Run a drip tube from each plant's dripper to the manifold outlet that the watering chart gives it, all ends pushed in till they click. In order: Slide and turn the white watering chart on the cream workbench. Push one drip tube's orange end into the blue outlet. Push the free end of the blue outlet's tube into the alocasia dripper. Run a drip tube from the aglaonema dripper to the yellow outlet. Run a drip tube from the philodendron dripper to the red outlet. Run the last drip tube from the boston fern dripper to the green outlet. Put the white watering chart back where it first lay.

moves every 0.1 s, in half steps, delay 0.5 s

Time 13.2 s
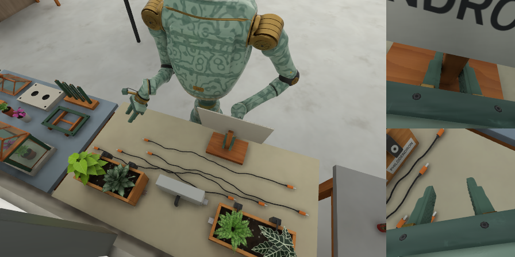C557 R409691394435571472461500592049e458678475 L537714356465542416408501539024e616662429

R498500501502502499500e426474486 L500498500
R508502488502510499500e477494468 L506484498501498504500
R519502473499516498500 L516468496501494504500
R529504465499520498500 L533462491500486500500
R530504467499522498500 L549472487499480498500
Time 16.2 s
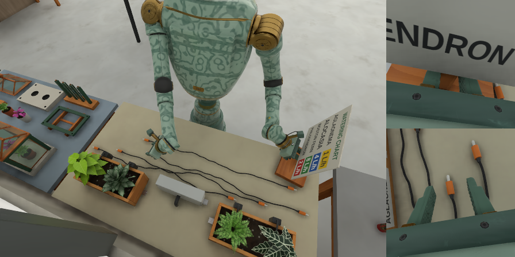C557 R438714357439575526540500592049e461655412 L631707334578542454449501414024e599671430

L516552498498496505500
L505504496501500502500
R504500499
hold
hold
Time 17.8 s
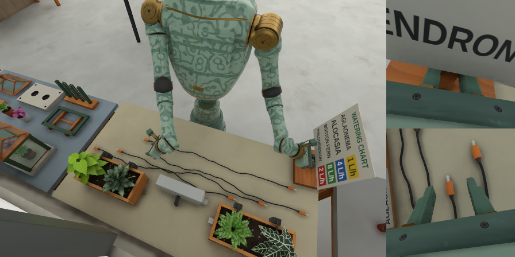C557 R438714358440575526540500592049e461655412 L645708332588541475472502404024e595673416

R500498500501498502500 L476488510
R499498498501496504500 L448474514
R499498498501494504500 L432468514
R498500501501492502500 L430470508500502500500
R500500500501492504500 L432480482501506504500
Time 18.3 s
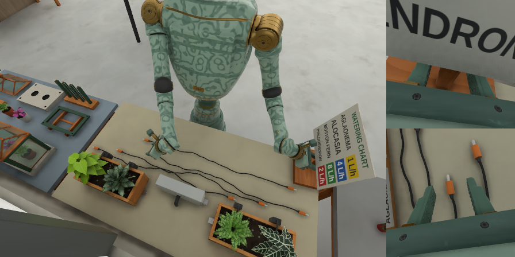C557 R438714357440575526540500592049e461655412 L645710331587542474472499404049e595673416

R500500500501494504500 L436492452504510509500
R499498498501494504500 L445504425505514513500
R499498498501494504500 L452508407506516515500
R499500498500494504500 L465508395508518516500
R500500500500494504500 L473510393507520517500
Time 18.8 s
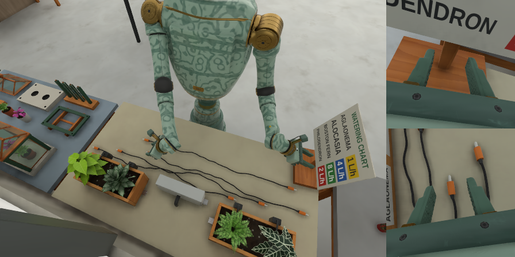C557 R438714357437574524536500593049e461655413 L632704334587542473471499404049e588676420

R498498501501494504500 L479516392507520517500
R500498500501494504500 L480522390507520517500
R499500498501494504500 L478530395507520517500
R499500498501494504500 L476534400505518517500
L484524433503512514500
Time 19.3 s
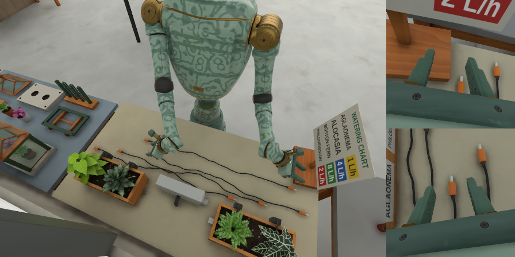C557 R438714357433571521530500595049e461656413 L618705314577553466460500408049e582675404

R500500500500498500500 L494508474
hold
hold
hold
L500500500
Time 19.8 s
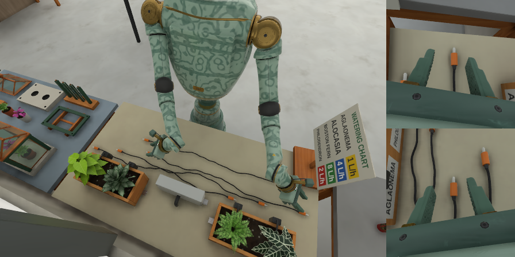C557 R438713356429568518524500597049e461657414 L612712286563566459445500416049e582664379

hold
L499500503
hold
hold
hold
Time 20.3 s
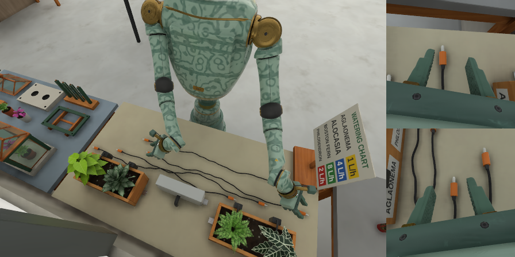C557 R438714356429568517523500597049e461657414 L611713282560568458444499417049e582662376

R493516503501498502484 L511514500502500499485
R485532506501498502477 L522528500502498499477
R484536504500498500500 L521534498502498499500
R488532503 L514530499
R493526503 L508526499
R498522501 L504522500
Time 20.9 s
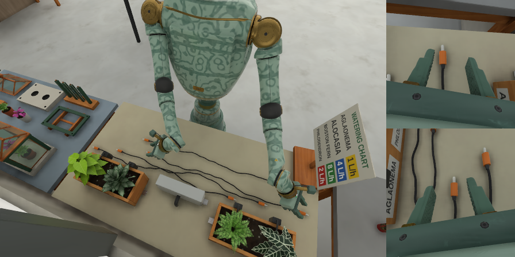C557 R438714356429568517523500597049e461657414 L611714282560568458443499418049e582662376

R500516500 L501516502
R500510500 L500510500
L498506501
hold
hold
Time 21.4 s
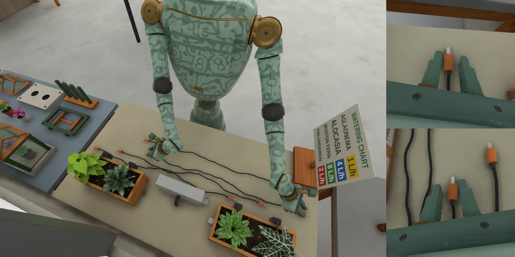C557 R435722357428568516522500598026e460655412 L615722282561568459444500417026e582659372

R501500502500500500474 L500500500501498502474
hold
R500500500 L500500500500500500500
hold
hold
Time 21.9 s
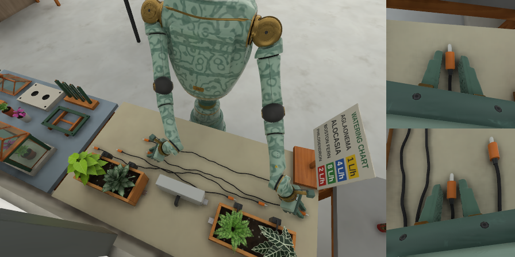C557 R435725357428568516522500598026e461653410 L616724282561568459444500417026e582658371

hold
R505480507500494500500 L503478507500506500500
R510460513500488500500 L506458515500510500500
R510448526500484500500 L511444528500514500500
R515444537501482502500 L515442539500516500500
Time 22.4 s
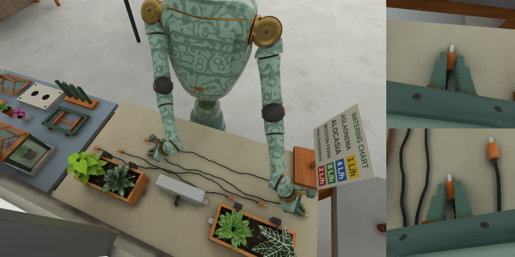C557 R435725357428568516522500598013e461653410 L616724282561569460445500417013e581657370

R519444544501480504500 L518442545499520498500
R526448544501476504500 L517446547499522498500
R532458532501472502500 L509454544500526500500
R540472510501470502500e490512530 L494464533500530500500
R548484490501466502500 L481472523500534500500
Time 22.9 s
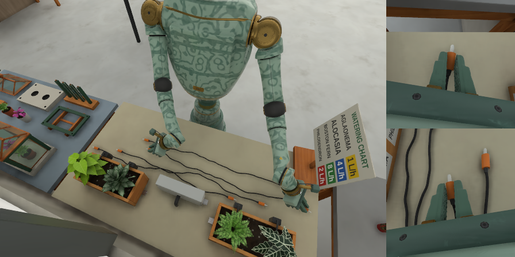C557 R437716360428569509513500599013e458663421 L617716286557569455438500422013e587663379

R549490476501464502500 L473478513500536500500
R550494474500464500500 L468480511500538500500
R550494469500464500500 L465482510500538500500
R549498466500462500500 L464486506498538501500
R548502464500462500500 L462490502498538501500e540476514
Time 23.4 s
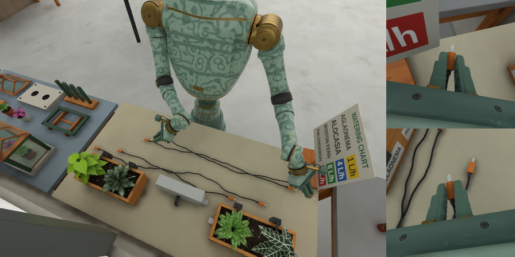C557 R447705367427567489485500599013e456672437 L617704297543569442419501441013e603667400

R547504462500462500500 L461492500500538500500e538474509
R546506458502464499500 L461494498500536500500
R544508453501464497500 L461498494500536500500
R542512449499464498500 L460500490500538500500
R541516447500462500500 L456504487501538502500
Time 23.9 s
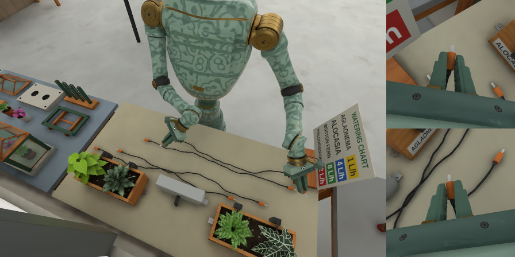C557 R459704359433567467455500589013e453670435 L609700299523569431405501468013e613662406

R543516444499462498500e482466455 L455506485501538502500
R542518443499462498500e486464454 L455508483500536500500
R537520442501464497500 L454508482500536500500
R532520444501468497500 L457510478500532500500
R520516447499474498500 L466512473501526502500
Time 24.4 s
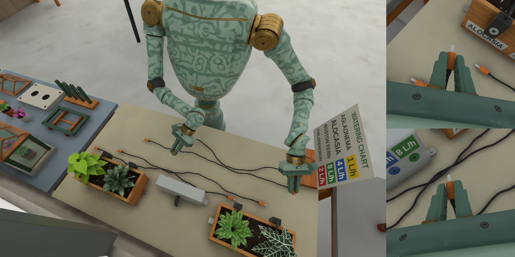C557 R471707346448567447428499570013e448665426 L598700298499569428400501502013e623654405

R507514452499480498500 L473514470501518502500e492478452
R494514457499488498500 L480512467498510501500e488480453
R491510467499492498500 L486510471498506501500e487486462
R494504485 L494504485
hold
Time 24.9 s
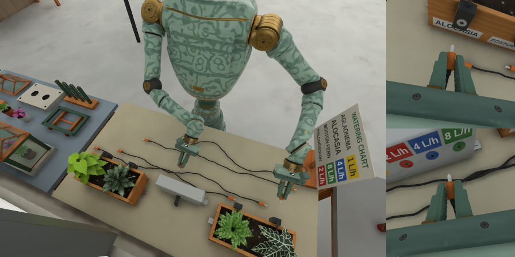C557 R482713330468567433409499542013e447655413 L586703292475570433406500535013e626645393

hold
R500498500
hold
hold
R500498496 L497502493504500499500
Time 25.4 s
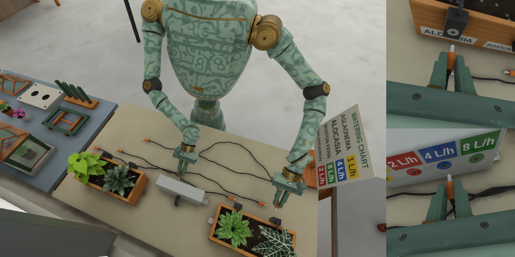C557 R481715323474567430406500535013e448652410 L583706286471570434408500540013e624642385

R503498490500498500500 L494504485505498496500
R502498488 L493504481505498496500
R501498491500498500500 L493502483506500498500
R499498492 L497500486
R500498494 L496500491
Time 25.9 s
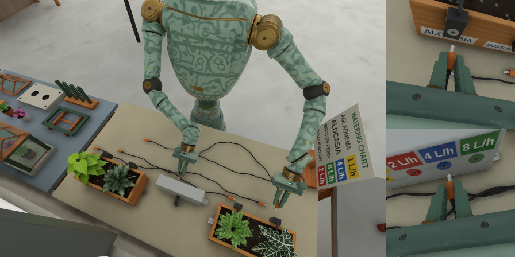C557 R481715323474567430406500535013e449652410 L583706286471570435408500540013e623642384

R499498496 L498498494
hold
hold
hold
hold
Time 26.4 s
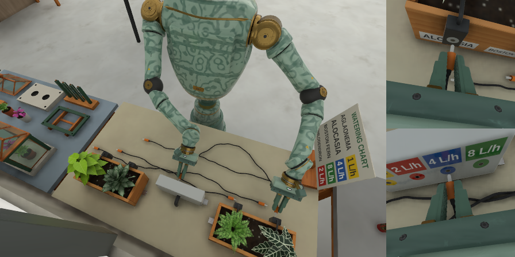C557 R481715320475567430406500534013e450651409 L581707281473573437408500539013e619643380

hold
R499498503
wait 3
R499500498 L499500498500498500500
R498500494499498498500 L500500494
R497498493 L497498493
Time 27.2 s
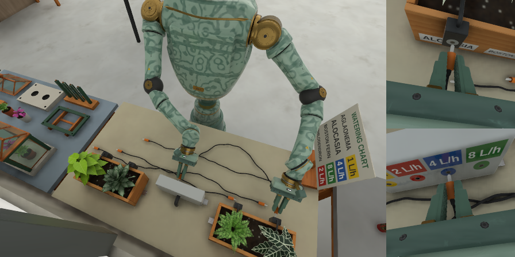C557 R481715320475567430406500534013e450650409 L581707281473573437408500539013e619643380

R496498491 L495498493
R498498490 L494498491
R496498489 L496500489
R493500483 L493500481498500501500
R490500476 L490502474
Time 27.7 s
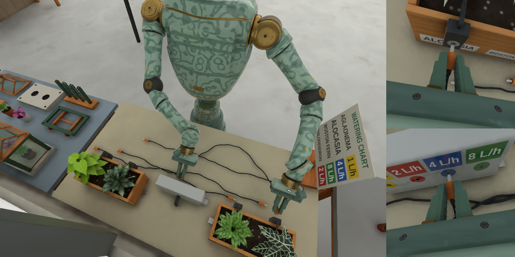C557 R480715319476567430406500533013e450650408 L581707280474573437408500538013e618644379

R492502473 L489502466
R492502473 L487504462
R492502475 L487502460
L487500466
R498500494 L493492481
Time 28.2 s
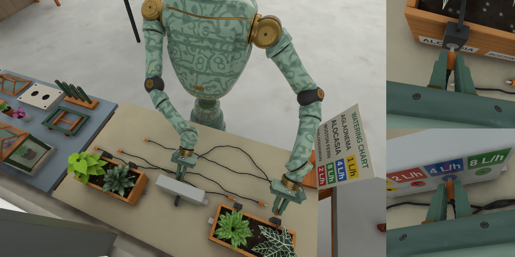C557 R480715317476567430406500533013e452649407 L581707280474574438408500539013e616644378

R501498502 L497490493
R500498504 L495490493
R500498504
hold
hold
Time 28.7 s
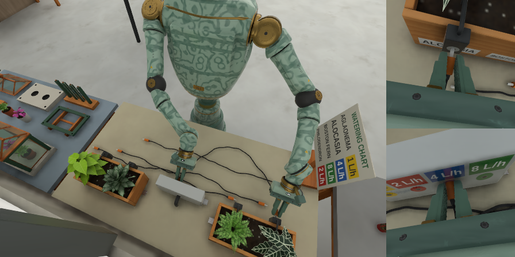C557 R479715315476568431406500533013e454648406 L580708278475575439408500539013e614645376

L508496514494498502500
L522506534493498503500
L535530546494500502500e537484528
L539542538493500503500e530478516
L539548532493498503500e519482505
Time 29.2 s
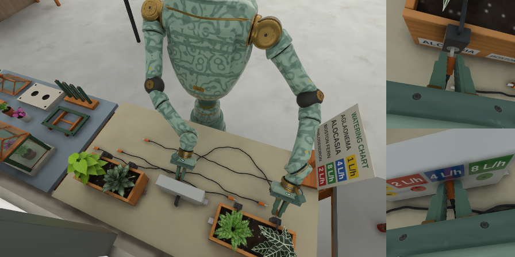C557 R479715315476567430406500533013e452648407 L580708278474574438408500539013e615644377

L534548525493498503500e508488499
L524538516e499492492
L514530509498500501500
L506526504
L501522502500500500510
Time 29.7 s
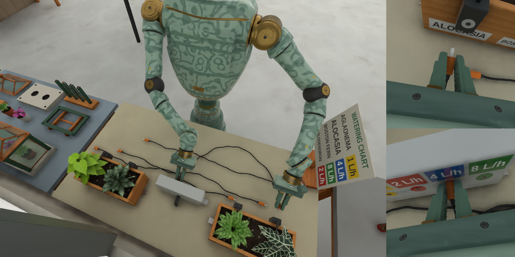C557 R479715315476567430406500533013e452649407 L588714286473569433407500538013e622641382

L499512503500500500506
hold
hold
hold
hold
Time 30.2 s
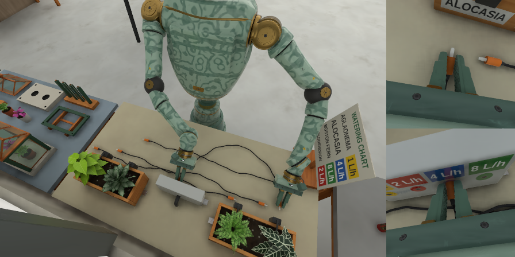C557 R479715315476567430406500533013e452649407 L592724289472567431407500537023e621639379

hold
hold
L501496502
hold
hold
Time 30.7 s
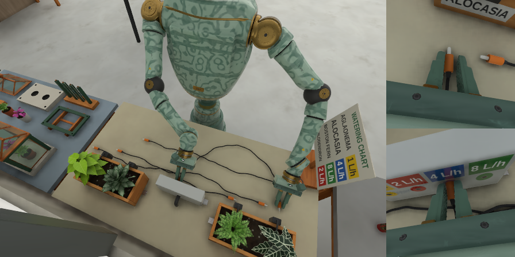C557 R479715315476567430406500533013e452649407 L592725289472567431407500537019e621640379

L499498503
hold
hold
hold
L502498506
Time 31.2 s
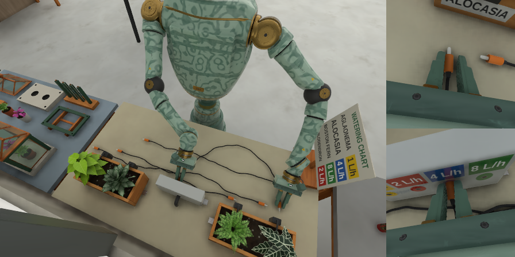C557 R479715315476567430406500533013e452649407 L592725289472567431407500537019e621639379

L504496509500500500481
hold
hold
L501498502
hold
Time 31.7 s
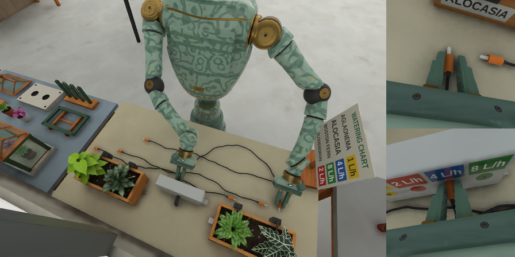C557 R479715315476567430406500533013e452649407 L592725289472567431407500537019e621640380

hold
L499498503500500500510
L499498503500500500506
hold
hold
L501502502
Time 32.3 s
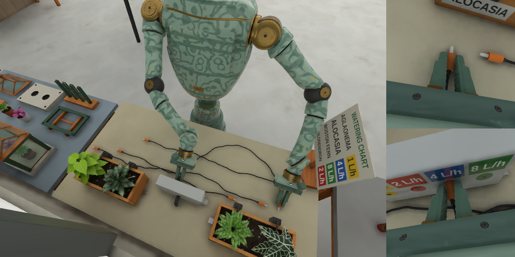C557 R479715315476567430406500533013e452649407 L593724290472567431407500537012e622640380

L502506506502500499500
L500504506502500499482
hold
hold
hold
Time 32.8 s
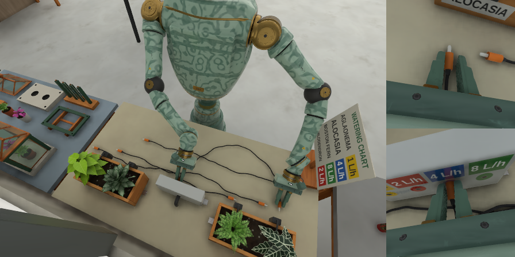C557 R479715315476567430406500533013e452649407 L593725290472567431407500537018e622640381

hold
L500502504502500499500
hold
hold
L497476510
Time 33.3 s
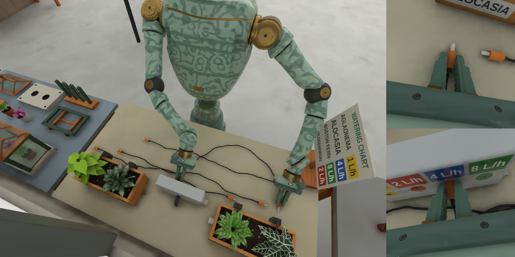C557 R479715315476567430406500533013e452649407 L593725291473568432407500537012e622640380

L496448517e533488534
L499426520e543468532
L495420521
L487424516500500500500
L477434507
L468460485
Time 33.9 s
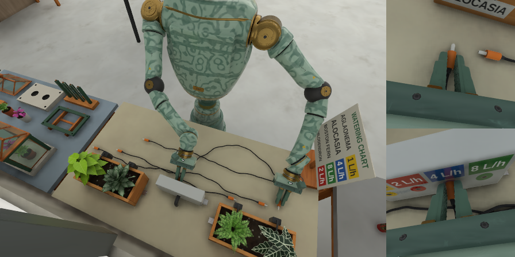C557 R479715315476567430406500533013e452649407 L593722292473569432407500537012e623640382

L463492467502498499500
L467512459
L474516461500500500500
L479514463
L483512468
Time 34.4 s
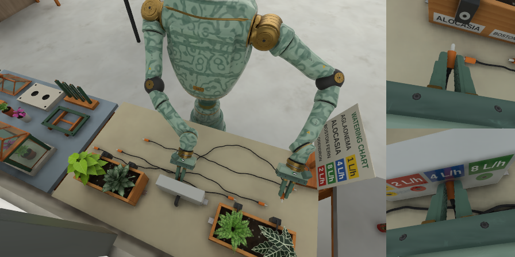C557 R479715315476567430406500533013e452649407 L588703294474569432407500537012e632632388

L491506482
L499500496
hold
hold
R501498502 L501498497e496504500
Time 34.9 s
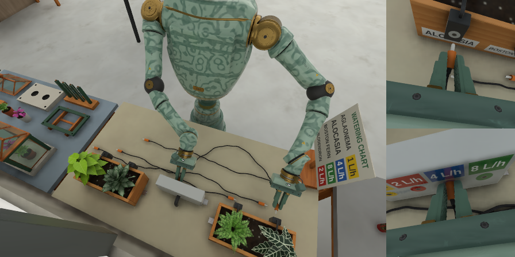C557 R479715315476567430406500533013e452649407 L582707284474569433407500536012e624638381

R499498498 L499496492e492504497
L498498490e493502492
L496500489e493502492
L496500489e492502490
L496498489e489502489
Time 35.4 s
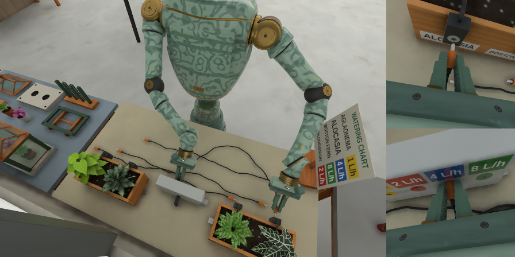C557 R479715315476567430406500533013e452648407 L581708282474569433407500536012e621640379

L494498485e487504488
L492500480e481506486
L490502476e479508485
L490504476e479508485
Le485506489
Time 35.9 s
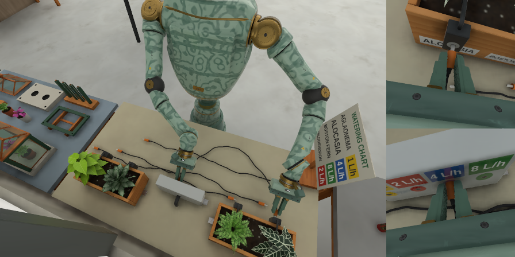C557 R479715315476567430406500533013e452648406 L581708279474569433407500536012e619640377

L497502486
L500500496
L502498506
L502496506
hold
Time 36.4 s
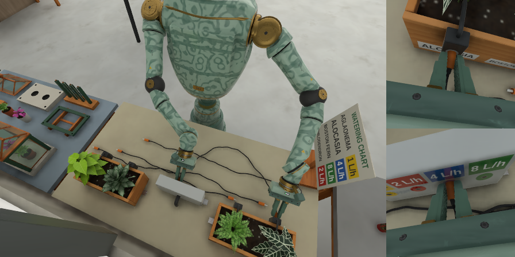C557 R479715315476567430406500533013e453648406 L580708277474570433407500536012e616641375

L500496504
hold
R497498499498500501518 L500496504501502502518
hold
L502496506500500500500
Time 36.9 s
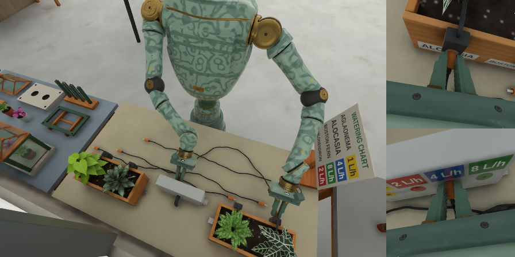C557 R479715315476567430406500533013e452648407 L580708277474569433407500536012e617640376

R498500501500500500500
R499498503500502500500 L501498502
R502482521500508500500 L505488513500494500500
R500466543502514499515 L511474528500490500500
R475462551502518499500 L509468533500488500500
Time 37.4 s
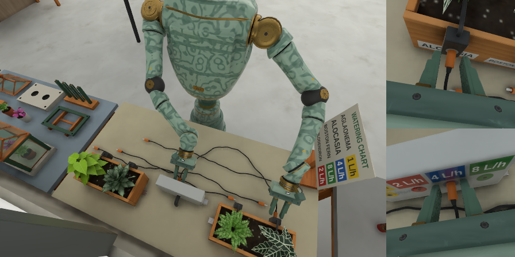C557 R479715315475567430406500533031e452648406 L580708277474569433407499536030e618640376

R447470547500520500505 L501472530500486500519
R419480540500522500500 L485482523502482499500
R402484541502524499500 L472488517503478501500
R396486541502524499500 L464494517501476502500e474546515
R395488544500524500500 L460496518500476500500e465552514
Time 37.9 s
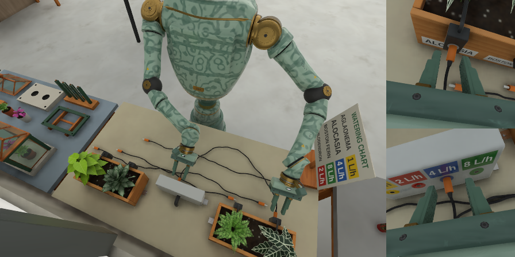C557 R477709322470568433409500541046e446651410 L582703282478569431405500530030e623639380

R394492546500524500500 L459498521502476499500
R395494546502522499500 L457500521502476499500
R395496550502522499500 L456502524500474500500
R395496550502524499500 L457504528500474500500
R399500550502522499500e448490542 L458508530502476499500
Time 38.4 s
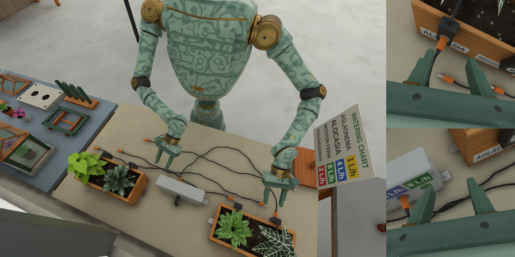C557 R455705332458568440418501558050e433654417 L576700287490570429401499513049e621644384

R399502549500522500500 L457510528502476499500
R398506547500522500500 L456512526500474500500
R397510545502522499500 L456512526500474500500
R395510544502524499500 L457516521502474499500
R396512541502524499500 L460518518502476499500
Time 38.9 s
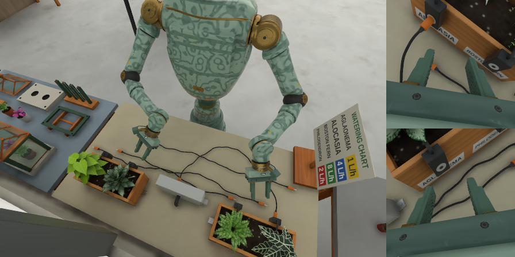C557 R427704345448569451432501573050e417655430 L564701293507570429400499490049e609657386

R398516536502522499500 L460520514500476500500
R395518533500522500500 L459520510500474500500
R394518527499524498500 L459522505503476501500
R395520522501524497500 L460524503503476501500
R396522520502522499500 L461526498500476500500
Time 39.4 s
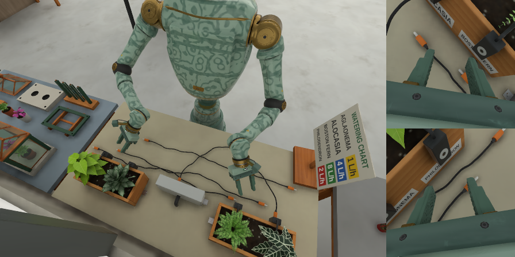C557 R400706357439570463449501586050e405652441 L553704300523571433406500467049e591667389

R404520519500520500500 L464524497500476500500
R442510510500514500500 L478512498
R481502505 L492502501
L501500502500500500500
R503498501
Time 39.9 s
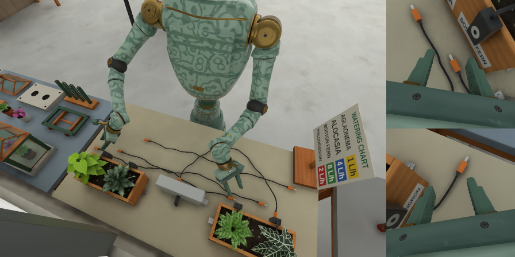C557 R371712365434571477468500595050e400648445 L542711302537571440416500446049e571670388

hold
hold
hold
hold
R502498499 L502500499
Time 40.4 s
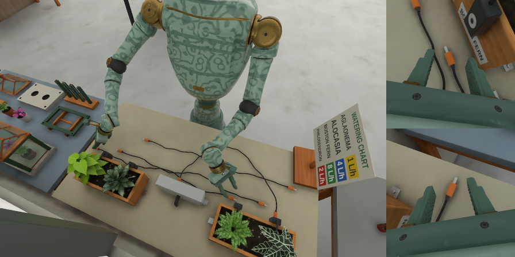C557 R361714367432571483476500597050e400647443 L538713301543571444421500439049e562669386

R502498499
hold
hold
R494514496498504501489 L505514491500500500488
R487530490498510501485 L508530482500498500482
